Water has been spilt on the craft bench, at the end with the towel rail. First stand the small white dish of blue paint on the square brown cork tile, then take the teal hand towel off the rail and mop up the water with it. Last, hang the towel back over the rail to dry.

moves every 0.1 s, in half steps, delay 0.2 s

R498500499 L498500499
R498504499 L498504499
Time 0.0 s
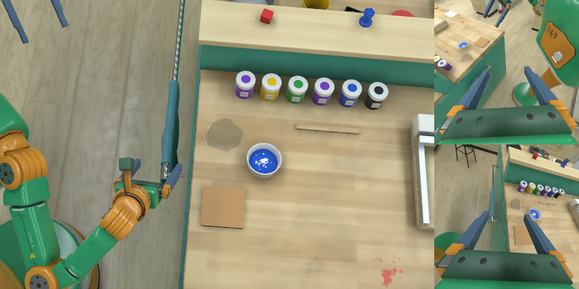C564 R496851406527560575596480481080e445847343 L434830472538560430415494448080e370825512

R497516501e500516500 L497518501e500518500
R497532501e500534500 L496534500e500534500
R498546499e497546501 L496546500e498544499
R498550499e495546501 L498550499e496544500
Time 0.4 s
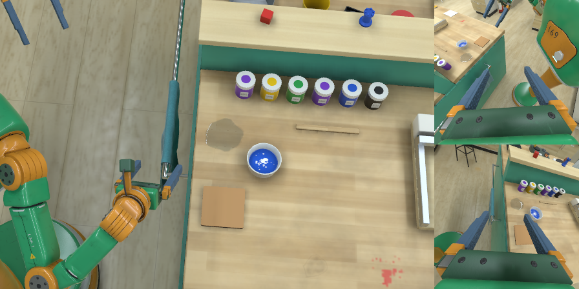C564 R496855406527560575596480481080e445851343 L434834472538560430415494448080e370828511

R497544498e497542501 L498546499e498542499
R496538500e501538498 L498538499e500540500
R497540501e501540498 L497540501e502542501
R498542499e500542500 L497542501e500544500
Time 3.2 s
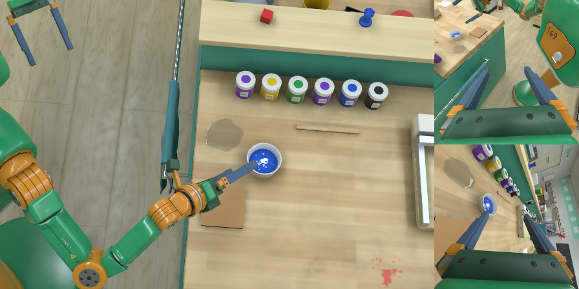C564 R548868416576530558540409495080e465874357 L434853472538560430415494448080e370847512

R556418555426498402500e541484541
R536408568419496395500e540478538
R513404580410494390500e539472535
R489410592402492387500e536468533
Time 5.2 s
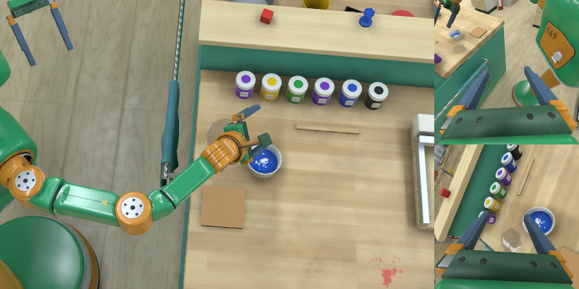C564 R555875440548566557529550418080e485838373 L434853472538560430415494448080e370847512

R521508419460506492500
R514502438469506493500
R507500457480504495500
R502498478489502498500
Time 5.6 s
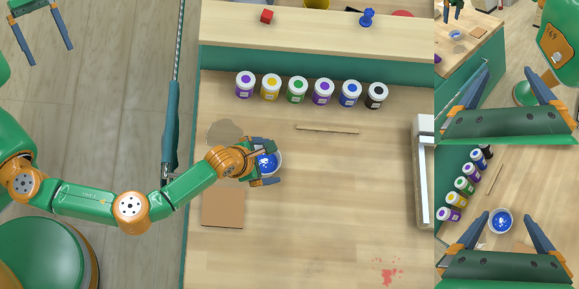C564 R561877422556576533528520406080e484836373 L434853472538560430415494448080e370847512

hold
hold
hold
hold
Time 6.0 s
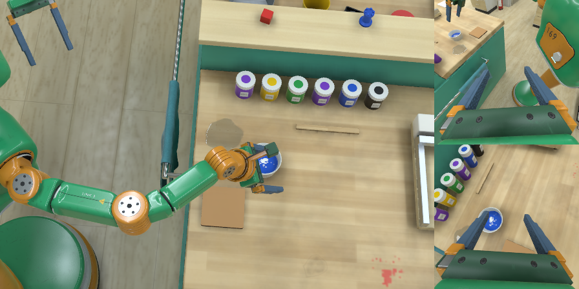C564 R562877419557577529528516405080e484835373 L434853472538560430415494448080e370847512

hold
R493498500
hold
hold
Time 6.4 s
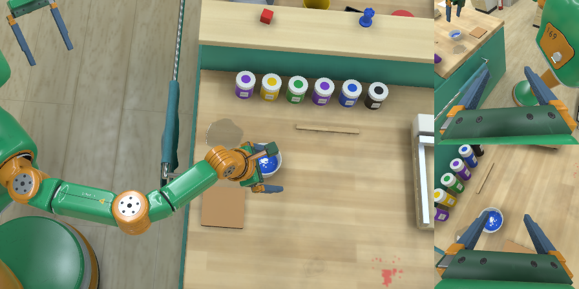C564 R561877419557577529528516405080e484835372 L434853472538560430415494448080e370847512

hold
R493518508501500498460e500498500
R492536514
R491550518
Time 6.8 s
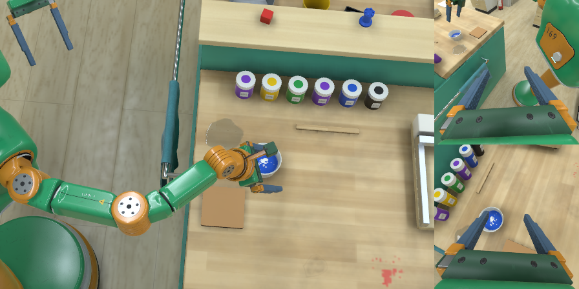C564 R561880420557577530528516405065e484835372 L434853472538560430415494448080e370847512

R493556519498502499500
R494552517
R499546513
R502536508
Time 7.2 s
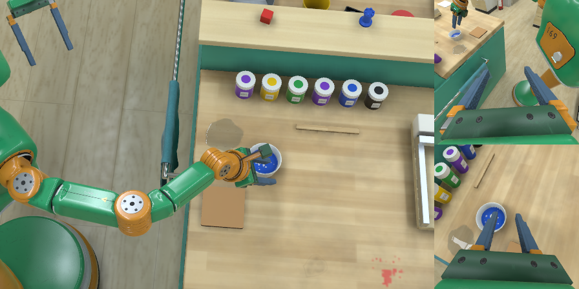C564 R560890424558577529527515405040e485838374 L434853472538560430415494448080e370847512

R502526504
R502514501
hold
hold
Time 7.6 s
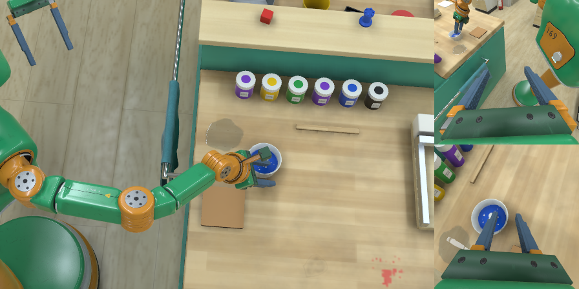C564 R561897425557577529527516405040e486840377 L434853472538560430415494448080e370847512

hold
hold
hold
R497498498
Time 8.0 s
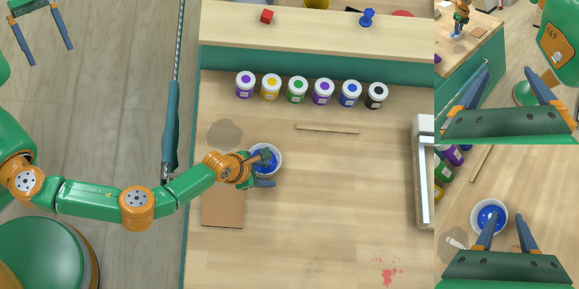C564 R561896425557577529527516405040e486840377 L434853472538560430415494448080e370847512

hold
hold
R497498501
hold
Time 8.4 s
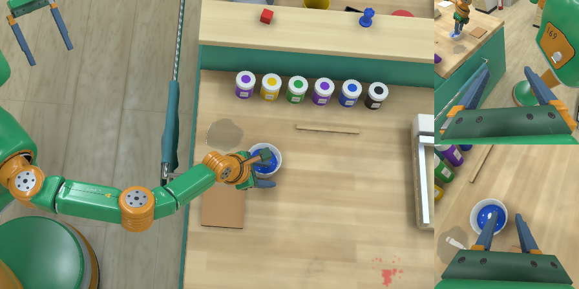C564 R561896425557577529527516405040e486840377 L434853472538560430415494448080e370847512

R497498501500500500460
hold
hold
hold
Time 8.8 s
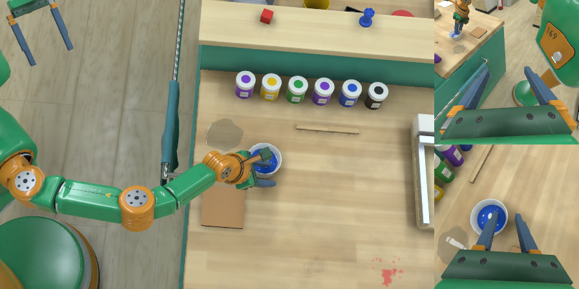C564 R561896425557577529527516405016e486840377 L434853472538560430415494448080e370847512

hold
hold
hold
hold
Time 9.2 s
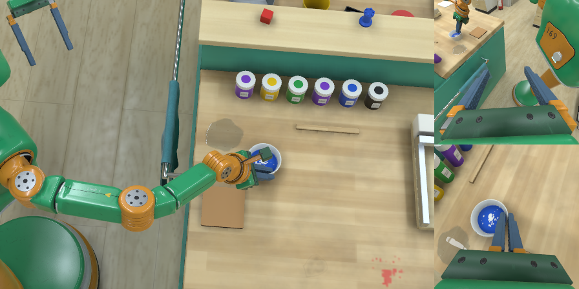C564 R561896425557577529527516405005e486840377 L434853472538560430415494448080e370847512

R495480497
R490462494
R478456482
R464462467501502498500
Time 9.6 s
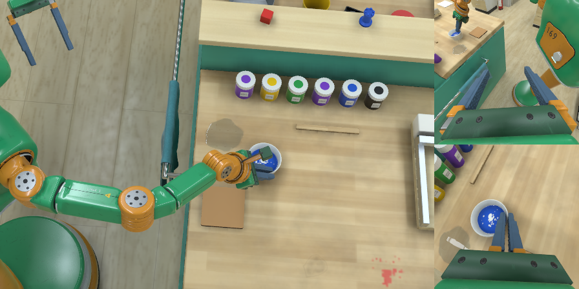C564 R561893424557577529527515405005e485839375 L434853472538560430415494448080e370847512

R448476450500504500500
R438492440501506503500
R434500435501506503500
R433502436501506503500
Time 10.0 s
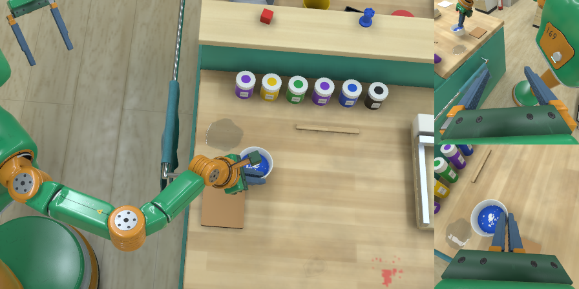C564 R552887415559576527525515404005e480839361 L434853472538560430415494448080e370847512

R435500437499506502500
R437502439499506502500
R447506449
R460512462501504503500
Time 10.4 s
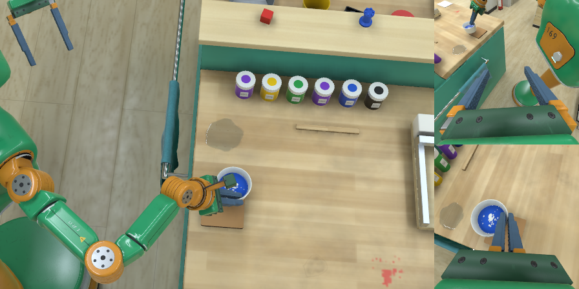C564 R539887401560576525521516403005e468845347 L434853472538560430415494448080e370847512

R477526477e478518487
R489536491
R497532498
R496520500498500499500
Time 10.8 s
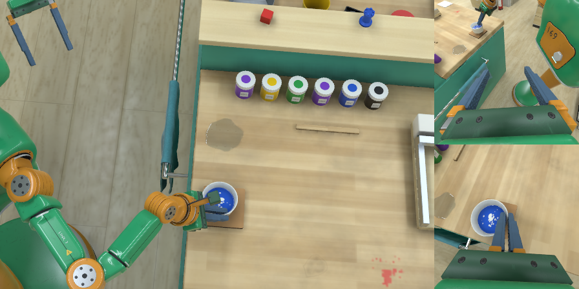C564 R534892395560577524519516403005e463848343 L434853472538560430415494448080e370847512

R496508500
hold
hold
hold
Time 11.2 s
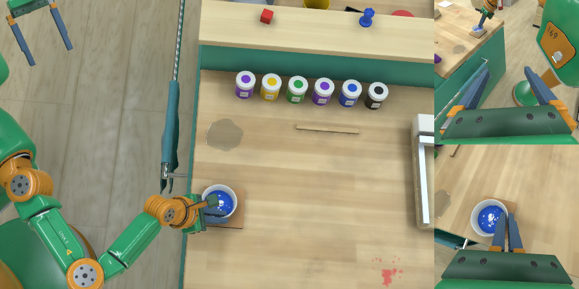C564 R534894395560576524519516403005e463848343 L434853472538560430415494448080e370847512

R500500500500500500500
hold
hold
hold
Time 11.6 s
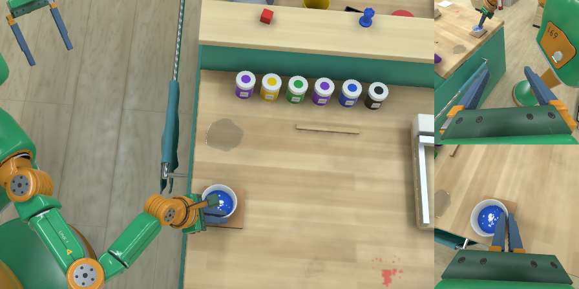C564 R534894395560577524519516403005e463848343 L434853472538560430415494448080e370847511

R498498499
hold
hold
hold
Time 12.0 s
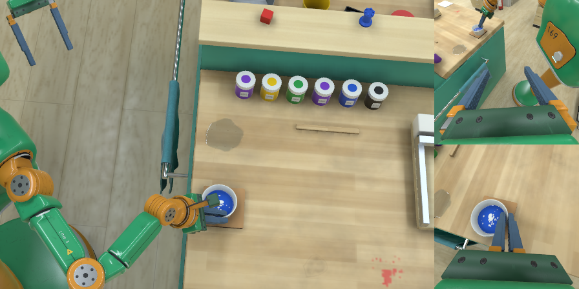C564 R534894395560577524519515403005e463848343 L434853472538560430415494448080e370847512

R498500499500500500540
R497500501500500500540
R497500501500500500534
hold
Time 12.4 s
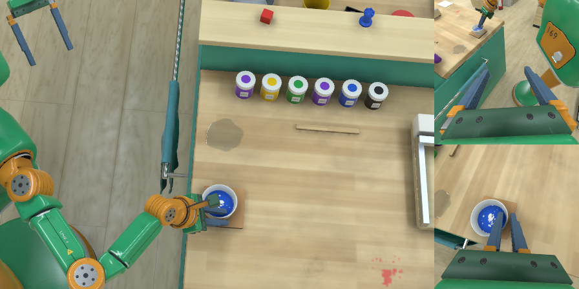C564 R534894395560577524519516403037e463848343 L434853472538560430415494448080e370847512

hold
hold
R492480498 L481500493
R488462497 L463500485
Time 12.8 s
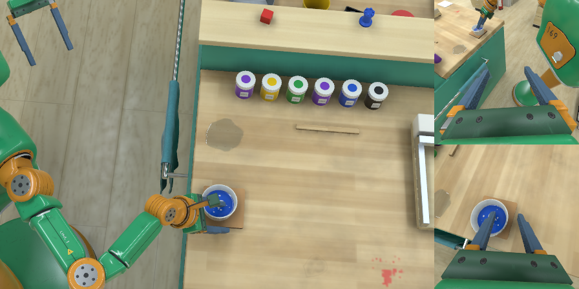C564 R534894395560577524519515403050e463848343 L434853472538560430415494448080e370847512

R482450506 L443500478
R481450519498502499500 L430502472
R479468546497504498500 L424502471
R477488570496506500500 L424502471
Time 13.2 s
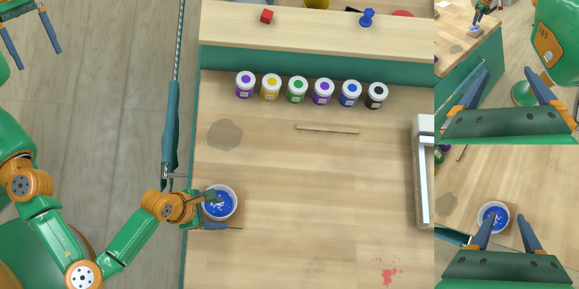C564 R531885397560577523518515403050e463848343 L424853467539560430415494447080e359847510

R471502590495508501500 L428502473
R470508601493510500500 L432502473
R468510604494510499500 L446500477
R468510604494510499500e560456611 L461500483
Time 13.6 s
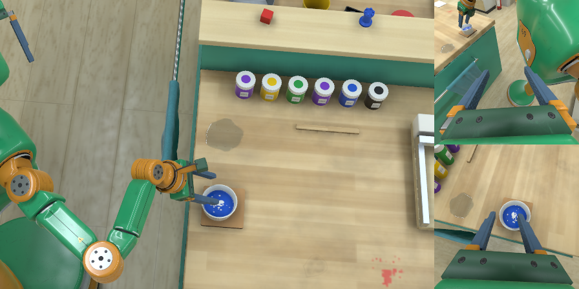C564 R525885417561578514511510401050e476840355 L409853461540560431415494447080e341840502

R468510604495508501500e545460627 L477500491
R468510604495508501500
R466516603495508501500
R461526600496506500500
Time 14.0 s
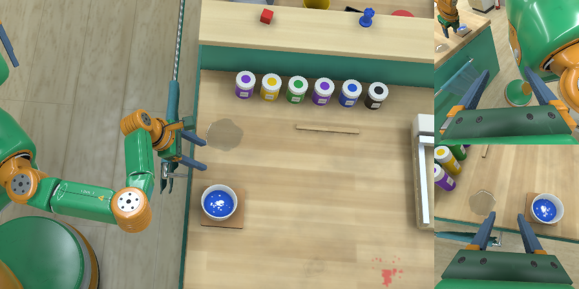C564 R519887436562578507505505400050e486832381 L405853460539560430415494448080e334836496

R457536595497506501500
R452546588497506501500
R451558578
R450570571500500500500
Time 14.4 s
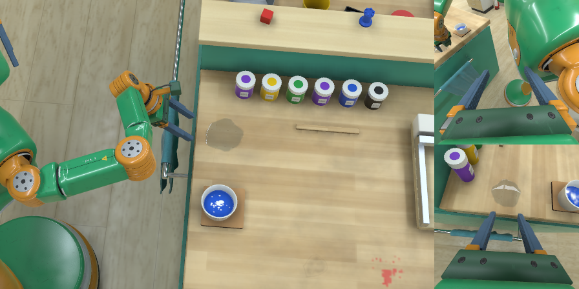C564 R510895456562578499498500400050e483835407 L405853460538560430415494448080e335836496

R451578559
R451584550502500501500
R454584542
R457578537
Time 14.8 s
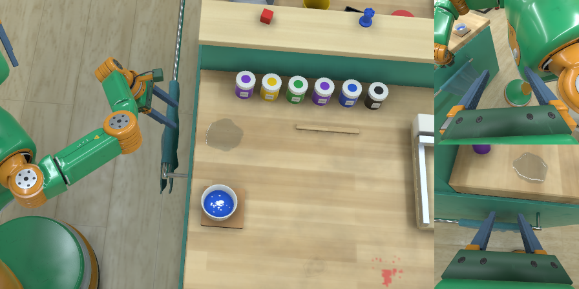C564 R498913470562579497497499400050e475846423 L405853460538560430415494448080e335836496

R466560526
R478540517
R490522508
hold
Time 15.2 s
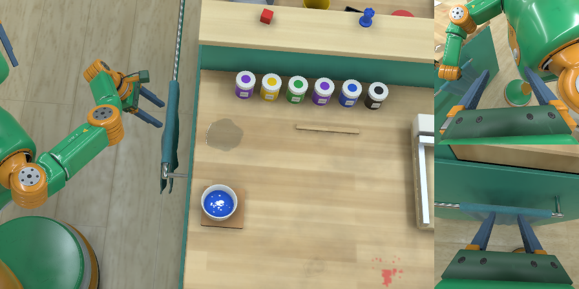C564 R492923476562579498497500400050e465855430 L405853460539560430415494448080e335836496

hold
R499500497
hold
hold
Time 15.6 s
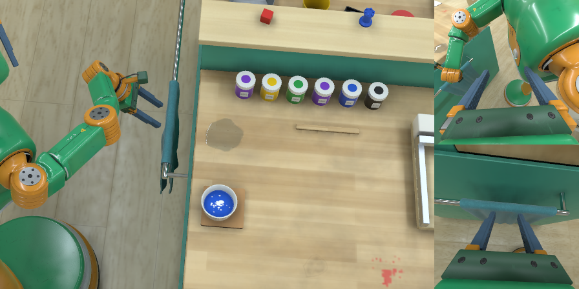C564 R491925476561579499498500400050e465856431 L405853460538560430415494448080e335836496

R500500496
R503500495 L499502495
hold
hold
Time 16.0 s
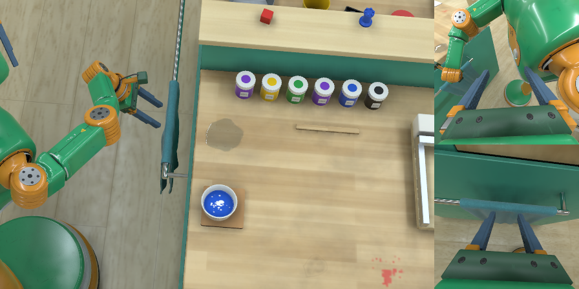C564 R491925476561579499498500400050e465856430 L405853460539560430415494448080e334835496

R499500497
hold
R500502496
R505502491498500499500
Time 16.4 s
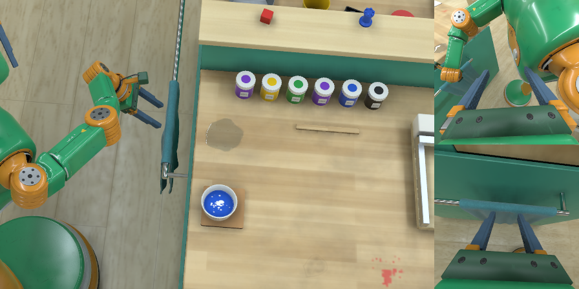C564 R491925476561579499498500400050e465856430 L405853460539560430415494448080e334835496

R510504492
R510504492
R508504491
R507506492
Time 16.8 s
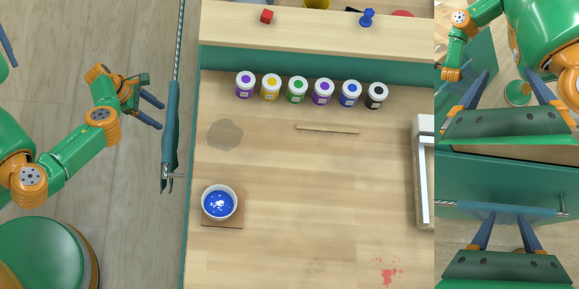C564 R493926475562579498498499400050e465857430 L405853460539560430415494448080e334835496

R508508495
R508508498
R507508497
R507508497501502498500
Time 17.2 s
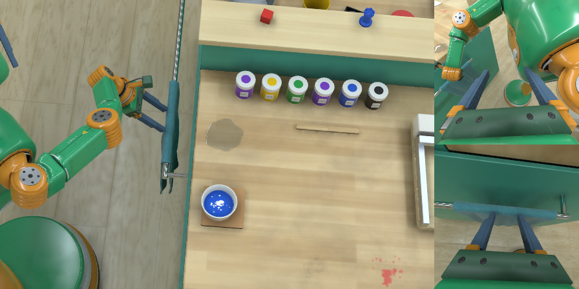C564 R495927474562579498498499400050e466857429 L405853460539560430415494448080e334835496

R507508497
R507508497500500500500
R499500497500500500500
hold
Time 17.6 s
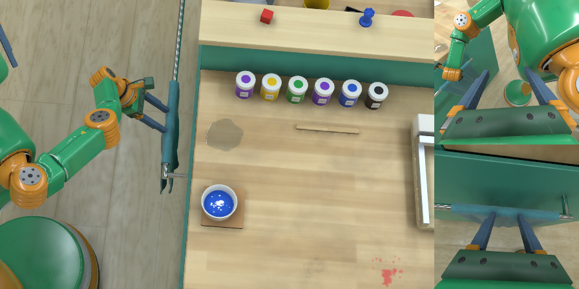C564 R495928474562578498497500400050e465859430 L404853459539560430415494448080e334835496

hold
hold
hold
R502500497
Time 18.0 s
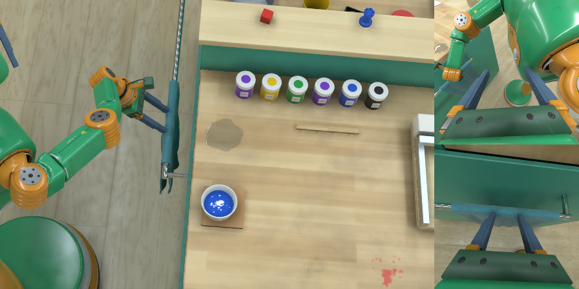C564 R495928474562578498497500400050e465858430 L405853460539560430415494448080e334836496

hold
R502500497500500500490
R502502497500500500490
R502502497500500500490
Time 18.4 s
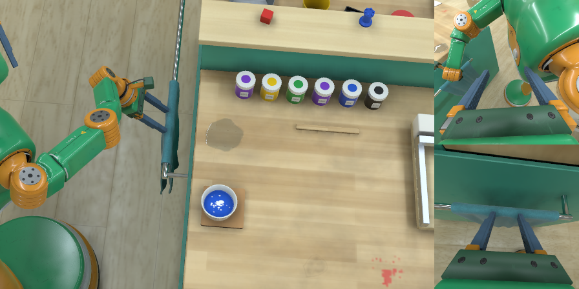C564 R495928474562578498497500400046e465858430 L405853460539560430415494448080e334835496

R502502497500500500490
R502502497500500500490
R502504497502500501490
R504504498502500501490
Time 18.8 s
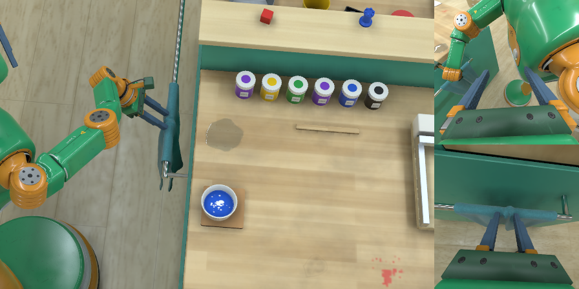C564 R495928474562578498497499400026e465859430 L404853460539560430415494448080e334835496

R504502498500500500490
R502502497499500502492
R502504497499500502494
R504504498500500500495
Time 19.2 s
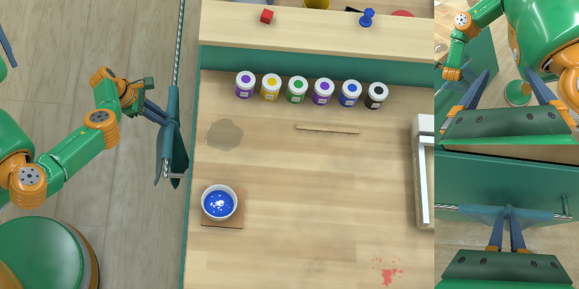C564 R496928474562578498497500400010e465858430 L404853460539560430415494448080e335836496

hold
hold
hold
hold
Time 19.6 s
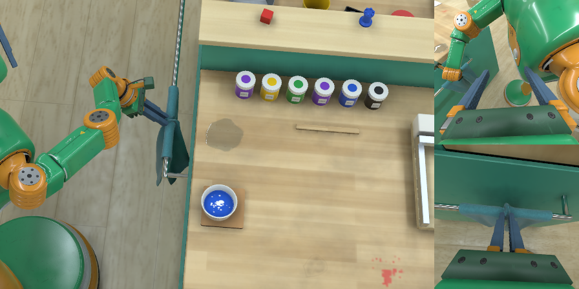C564 R496928474562578498497500400008e465859430 L404853460539560430415494448080e335836496

R502480497
R505458496
R506432494502500501500
R505410491
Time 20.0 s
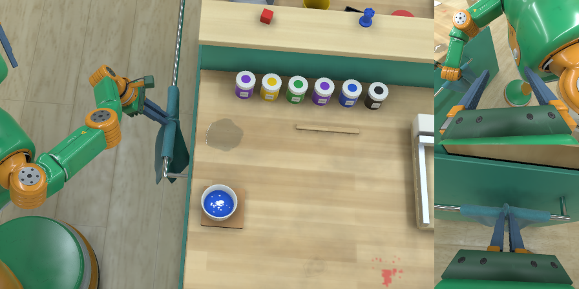C564 R496923474562579498497500400008e467856429 L405853460538560430415494448080e335836496

R505396491
R505392491499502502500
R507392492499502502500
R509392493
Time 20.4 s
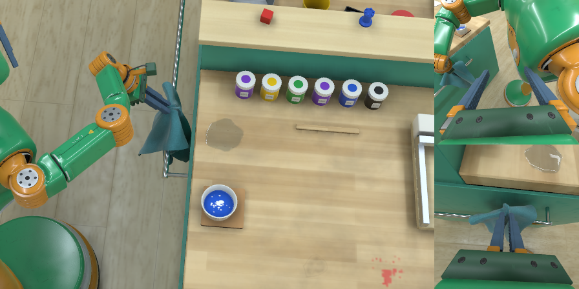C564 R498904473562579499498500400008e473843425 L405853459539560430415494448080e334835496

R508392491500502500500
R509392489
R514394485
R520396482
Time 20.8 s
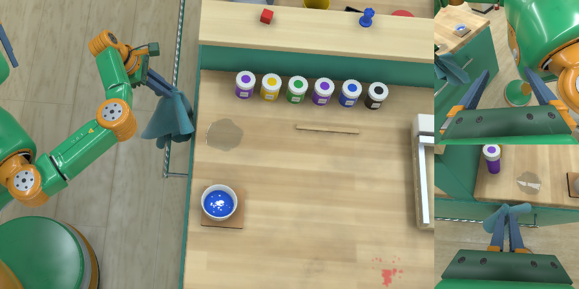C564 R500882472561579498497500400008e474831422 L405853460538560430415494448080e334835496

R527398479
R534400474502500497500
R543404467500500496500
R548410463
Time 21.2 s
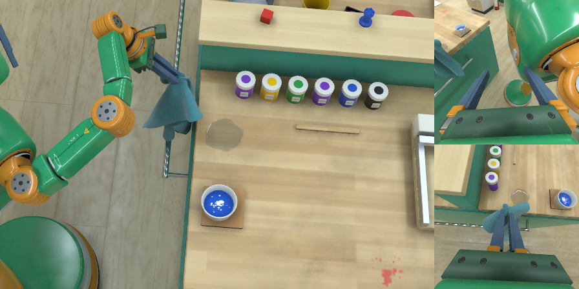C564 R505861468562579498497500400008e474822418 L405853460539560430415494448080e334835496

R553422462500502496500
R556436461
R559468461
R560504462499500497500
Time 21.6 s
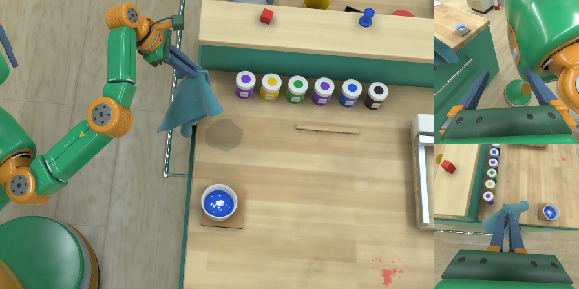C564 R516844461563578498497500400008e473815414 L405853460539560430415494448080e334835496

R560544466500500500500
R555572470
R549590473499500502500
R538598479499500502500
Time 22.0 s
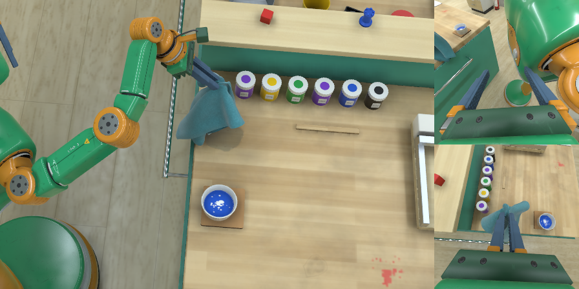C564 R530854455562578498497500400008e478820408 L405853460539560430415494448080e334835496

R527600486
R517602491
R512602496
R508600495
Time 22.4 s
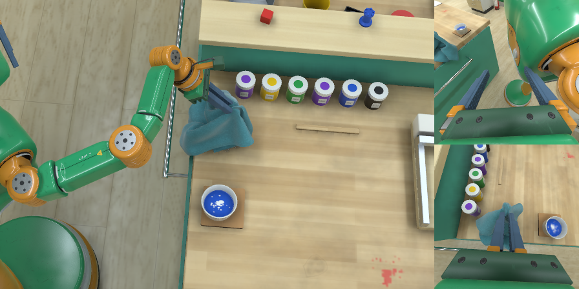C564 R536875453562579498497500400008e483830404 L405853459539560430415494448080e334835496

R505584496
R502566497
R499550497500500500500
R498538499
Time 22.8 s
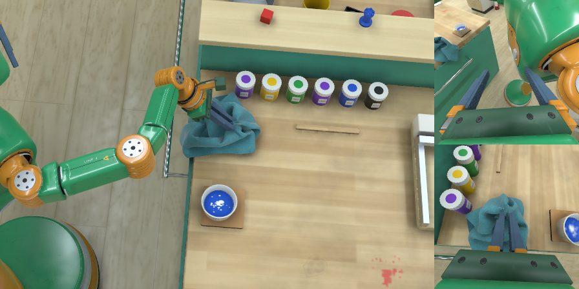C564 R537892452561579498497500400008e485838404 L405853459539560430415494448080e334835496

R498522499
hold
hold
hold
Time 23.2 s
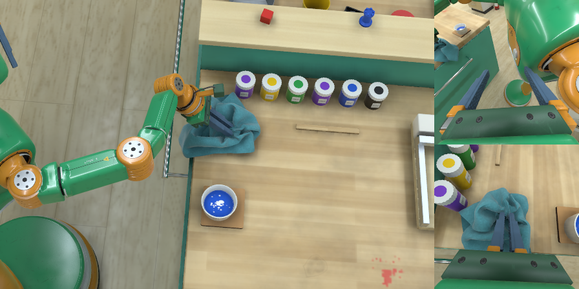C564 R536895452562578498497500400008e485841404 L404853459539560430415494448080e334835496

R503506499
R523504504
R543504507
R546504502
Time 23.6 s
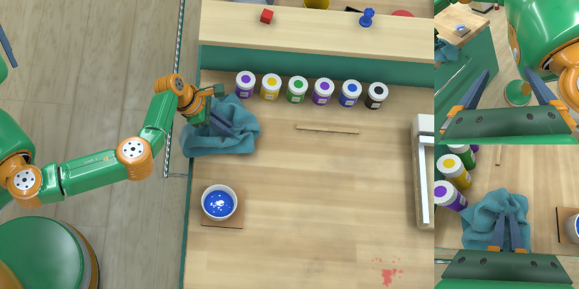C564 R538895453562579498497500400008e484841406 L404853459539560430415494448080e334835496

R537504492
R518504478
R499502467
R478502466
